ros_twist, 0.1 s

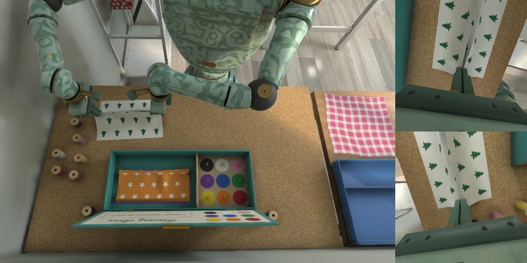R 458 -355 62, -5 19 -98, 96 26 0, 2. L 404 -151 65, 5 -21 -98, -97 -26 1, 2. Base. Camera 757 62 842, -37 -5 -93, -21 98 3

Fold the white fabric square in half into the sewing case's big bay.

right_twist: {linear: {x: 0.006, y: 0.012, z: 0.119}, angular: {x: 0.00, y: 0.00, z: 0.00}}
right_gripper: {position: 0.005}
left_twist: {linear: {x: 0.006, y: 0.012, z: 0.118}, angular: {x: 0.00, y: 0.00, z: 0.00}}
left_gripper: {position: 0.004}
cmd_vel: {linear: {x: 0.000, y: 0.000}, angular: {z: 0.00}}
